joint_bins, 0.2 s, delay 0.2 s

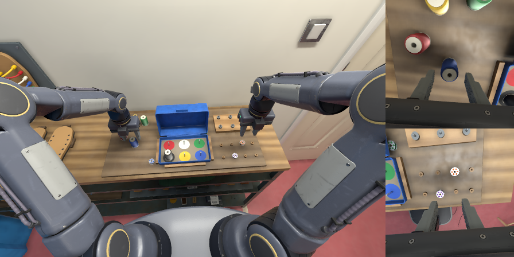R joints -21 19 -26 108 -15 53 5, 418 -251 166, 0 0 -100, 0 -100 0, 40. L joints 7 37 6 98 -32 49 20, 486 238 78, 0 0 -100, 0 -100 0, 52. Torso joints 550. Base. Head -4 53. Camera 46 -5 715, 59 -4 -80, -7 -100 0

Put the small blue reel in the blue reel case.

128 128 128 128 128 128 128 94 128 130 127 128 127 126 128 120 128 128 128 128 128 128
